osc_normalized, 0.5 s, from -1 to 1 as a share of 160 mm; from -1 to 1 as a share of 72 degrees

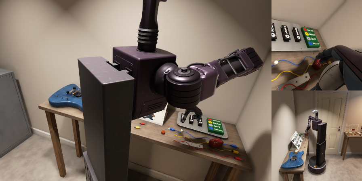R 384 -17 168, 0 0 -100, 98 -22 0, 81, tips 13 -8 104, 20 87 105, 5 87 106, -8 34 55, -18 33 50. Base. Camera -259 -413 657, 50 75 -44, 85 -53 7

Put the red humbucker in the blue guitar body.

[0.591, -0.390, 0.002, 0.000, 0.002, -0.007, -1.00, 0.000, 0.000, 0.000, 0.000, 0.000, 0.000, 0.000, 0.000, 0.000, 0.000, 0.000, 0.000, 0.000, 0.000, 0.000, 0.000, 0.000, 0.000]
